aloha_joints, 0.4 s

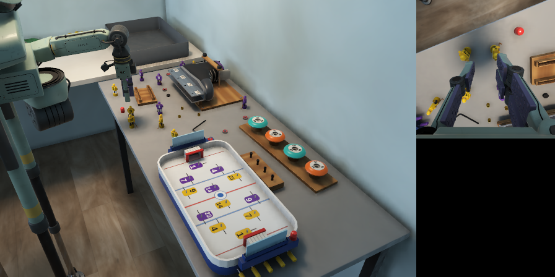R joints -104 94 77 123 -101 -98 -1, 520 260 887, 0 -1 -100, 35 94 0, 34. Torso joints 620. Base. Camera 251 -1057 1608, 35 73 -59, 90 -43 0
[-1.809, 1.648, 1.345, 2.154, -1.764, -1.709, -0.015, 0.28, 0.620, 0.000, 0.000, 0.000]

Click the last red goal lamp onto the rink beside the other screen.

[-1.889, 1.580, 1.440, 2.021, -1.638, -1.682, 0.257, 0.28, 0.620, 0.000, 0.000, 0.000]
